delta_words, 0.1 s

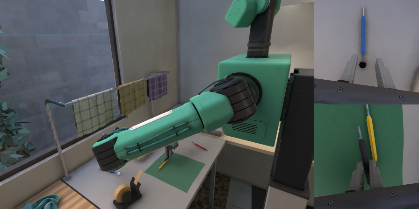R 39 673 916, 1 100 1, -82 0 58, 11. L -281 651 844, -30 94 15, 48 1 88, 34. Base. Camera 730, -2 34 94, 100 5 0

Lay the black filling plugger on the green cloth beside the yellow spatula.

R left 9 down 4 near 10 tipaway 0 close 3 L left 15 down 3 near 1 tipaway 1 ccw 7 tipleft 1 B500500500
